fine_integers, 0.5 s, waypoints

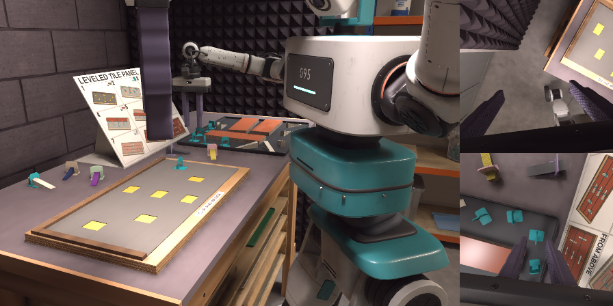R 289 -612 970, 0 0 -100, 86 -50 0, 37. L 458 268 1192, 0 0 -100, 0 -100 0, 128. Base. Camera 475 686 1277, -23 -92 -31, -97 24 -1
28922,-61216,97007,27236,15654,-40,3697,45776,26759,119246,31411,29,15,12800,0,0,0

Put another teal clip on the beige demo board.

28967,-61136,93830,27304,15535,-40,2397,45774,26750,119250,31412,27,15,12800,-15,-1,4
